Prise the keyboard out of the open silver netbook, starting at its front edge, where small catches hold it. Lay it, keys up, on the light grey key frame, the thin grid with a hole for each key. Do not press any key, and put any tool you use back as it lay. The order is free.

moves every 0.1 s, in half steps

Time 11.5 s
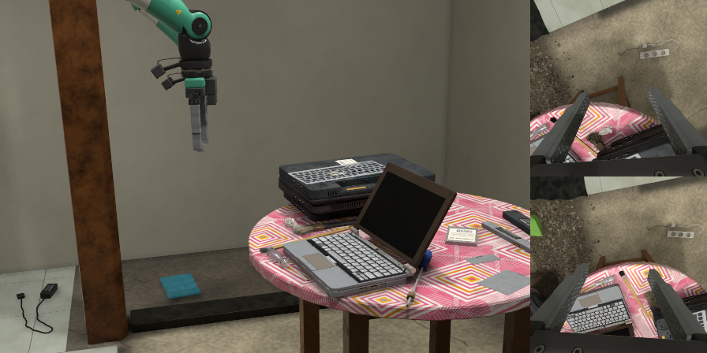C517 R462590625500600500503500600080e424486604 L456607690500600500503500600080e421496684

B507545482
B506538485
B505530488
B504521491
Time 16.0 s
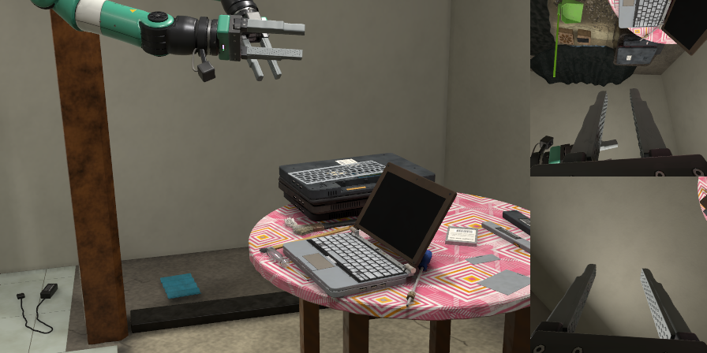C517 R517531565600509499494569573060e403503588 L500554615532570436589500545030e428494679

R500524500e500524500 L500524500e498526501
R500532500e500534500 L500532500e500534500
R500542500e500542500 L500542500e500542500
R500550500e502548499 L500550500e500548500
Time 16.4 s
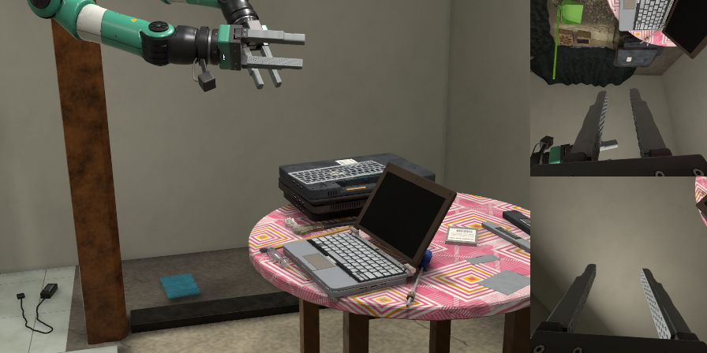C517 R517536565600509499494569573060e403508588 L500559615532570436589500545030e428499679

R500558500e504550499 L500558500e502550499
R500564500e508550497 L500564500e504550499
R500560500e506550498 L500560500e502550499
R500556500e504550499 L500554500e500552500
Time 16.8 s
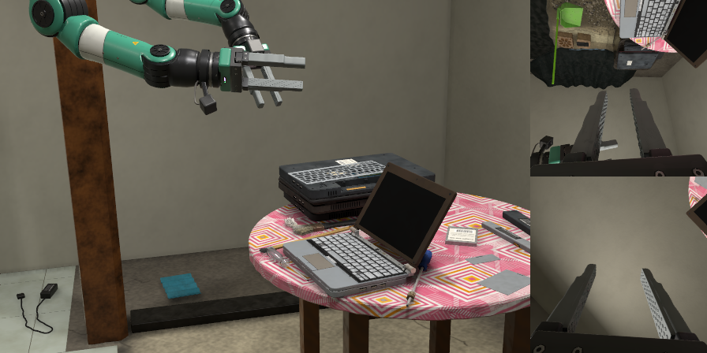C517 R517547565600509499494569573060e403517587 L500569615532570436589500545030e428507679

R500554500e502550499 L500552500e500552500
R500550500e500552500 L500550500e500552500
R500552500e500552500 L500552500e500552500
R500552500e502552499 L502552499e500552500
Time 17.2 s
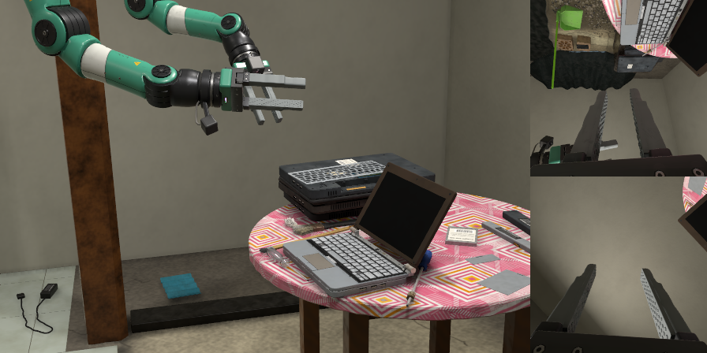C517 R517555565600509499494569573060e403525587 L500578615532570436589500545030e428516679

R500552500e500552500 L500552500e500554500
R501552502e502552499 L500552500e500552500
R500552500e502552499 L500552500e500552500
R500552500e500552500 L500552500e500552500
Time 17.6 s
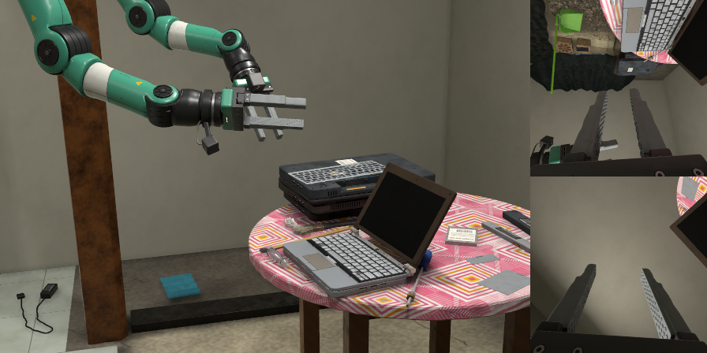C517 R517564566600509499494568573060e403534587 L500587615532570436589500545030e428525679

R500550500e500552500 L500550500e498554501
R500552500e502552499 L500552500e500552500
R500554500e502552499 L500552500e500552500
R500552500e502552499 L500552500e500552500
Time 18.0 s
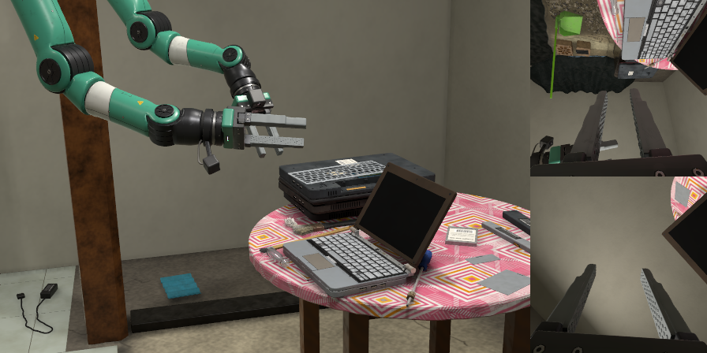C517 R517573565600509499494568573060e403543587 L500596615532570436589500545030e428533679

R500550500e500552500 L502550499e500552500
R500550500e500552500 L500550500e500552500
R500550500e500552500 L500550500e498552501
R500554500e502552499 L500554500e500552500
